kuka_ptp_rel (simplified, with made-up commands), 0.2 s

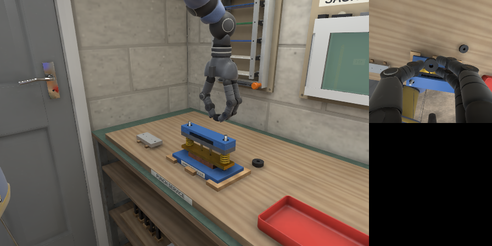R joints 132 -1 -130 87 -51 45 -119, 790 130 932, -1 1 -100, 46 -89 -1, 25, tips 0 -26 177, 15 22 178, -15 23 178. Torso joints 466. Camera 450 -556 1170, 29 90 -34, 95 -32 -2

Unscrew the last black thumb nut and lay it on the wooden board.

PTP_REL {A1 -3.57, A2 0.03, A3 0.91, A4 -3.92, A5 -3.87, A6 -1.21, A7 12.60}
GRIP(10.8)
